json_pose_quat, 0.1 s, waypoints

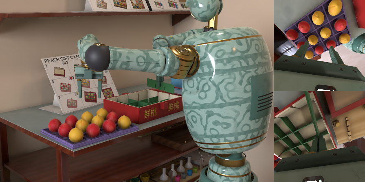R 487 -97 127, -1 -1 -100, -20 -98 1, 3. L 445 388 159, 1 0 -100, -70 -71 0, 68. Base. Camera -762 1310 523, 69 -69 -22, -70 -71 0
{"right": {"position": [0.487, -0.097, 0.127], "rotation": [0.004, 0.995, -0.101, -0.005], "gripper": 0.003}, "left": {"position": [0.445, 0.388, 0.159], "rotation": [0.000, -0.926, 0.379, -0.005], "gripper": 0.068}, "base": [0.000, 0.000, 0.000]}

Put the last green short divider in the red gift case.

{"right": {"position": [0.489, -0.070, 0.125], "rotation": [0.003, 1.000, -0.029, -0.003], "gripper": 0.000}, "left": {"position": [0.444, 0.388, 0.159]}}
